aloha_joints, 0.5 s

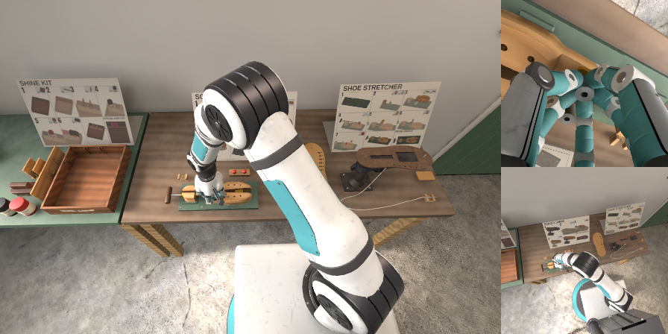R joints -41 46 109 0 25 -23, 431 320 65, 0 0 -100, 44 90 0, 13, tips 0 -16 146, 15 -5 147, 8 12 146, -8 11 147, -13 -5 147. Torso joints 745. Base. Camera 12 187 917, 54 -2 -84, -3 -100 0
[-0.711, 0.805, 1.900, -0.006, 0.435, -0.398, 0.08, 0.000, -0.016, 0.146, 0.015, -0.005, 0.147, 0.008, 0.012, 0.146, -0.008, 0.011, 0.147, -0.013, -0.005, 0.147, 0.745, 0.000, 0.000, 0.000]

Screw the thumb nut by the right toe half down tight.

[-0.713, 0.804, 1.902, 0.002, 0.432, 0.639, 0.00, 0.000, -0.008, 0.141, 0.002, 0.000, 0.140, 0.002, 0.002, 0.140, -0.001, 0.000, 0.140, 0.001, -0.003, 0.140, 0.745, 0.000, 0.000, 0.000]
